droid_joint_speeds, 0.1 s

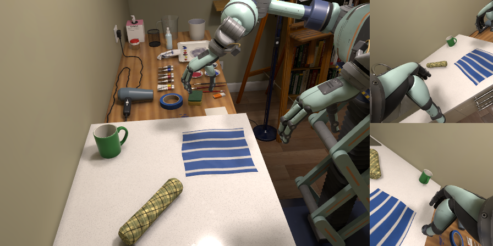R joints 103 16 -94 85 -113 78 -108, 638 0 180, 0 0 -100, 100 0 0, 55, tips 15 11 124, 21 81 126, 4 82 125, -12 82 122. L joints 9 101 20 123 93 -77 37, 431 388 283, 0 0 -100, -100 0 0, 96, tips 15 12 123, 21 -106 124, 4 -106 125, -13 -107 122. Torso joints 415. Camera 714 911 717, -1 -80 -60, -100 6 -5

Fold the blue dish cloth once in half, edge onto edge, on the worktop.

[-0.30, -0.26, -0.15, -0.43, -0.22, -0.30, -0.02, 0.62, 0.000, 0.024, 0.000, 0.000, -0.023, 0.000, 0.000, -0.032, 0.000, 0.000, -0.027, 0.000, 0.00, 0.00, 0.00, 0.00, 0.00, 0.00, 0.00, 0.00, 0.000, 0.000, 0.000, 0.000, 0.000, 0.000, 0.000, 0.000, 0.000, 0.000, 0.000, 0.000, 0.000]
